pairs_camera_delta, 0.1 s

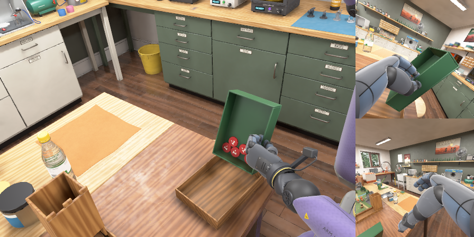R 286 -416 796, -43 90 -3, -90 -43 12, 83, tips 17 -11 104, 26 92 107, 7 92 107. L 226 64 757, 35 -28 89, 92 30 -27, 0, tips 17 -33 105, 26 -47 106, 7 -47 106. Camera 711, -10 -79 -61

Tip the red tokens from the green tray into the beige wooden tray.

R: position x=+0 y=+0 z=+0 | L: position x=+3 y=+0 z=+0 rotation rx=+1.0 ry=+0.5 rz=-0.6 thumb thumb_x=+3 thumb_y=-26 thumb_z=-13 index index_x=+0 index_y=+20 index_z=-12 middle middle_x=+0 middle_y=+12 middle_z=-6
